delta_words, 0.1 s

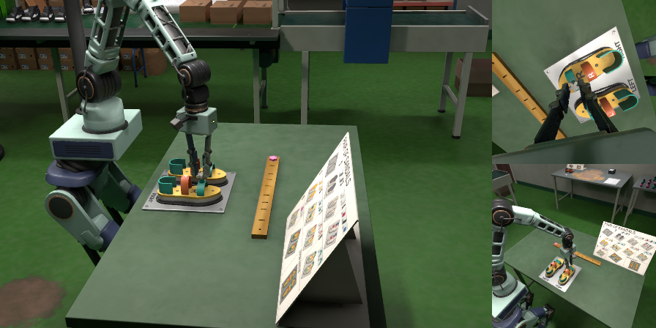R -147 690 1404, 0 100 0, -93 0 37, 23. Base. Camera 1616, -1 43 90, 100 3 0

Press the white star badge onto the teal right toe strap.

R right 1 tipaway 0 close 10
